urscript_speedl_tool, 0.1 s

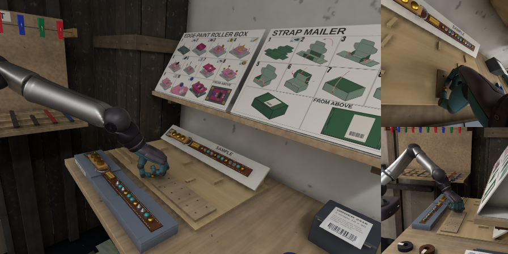R -93 388 645, 0 100 0, 94 0 33, 4, tips 17 33 106, 18 62 107, 7 44 74, -10 40 66, -22 39 59. Base. Camera 402, 2 30 95, 100 -8 0

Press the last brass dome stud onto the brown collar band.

speedl(in_tool([0.000, 0.000, 0.000, 0.00, 0.00, 0.00]), a=5)
rq_move(249)
set_thumb([0.000, -0.024, 0.001])
set_index([0.001, -0.015, 0.001])
set_middle([0.000, 0.000, 0.000])
set_ring([0.000, 0.000, 0.000])
set_little([0.000, 0.000, 0.000])
set_base([0.000, 0.000, 0.00])
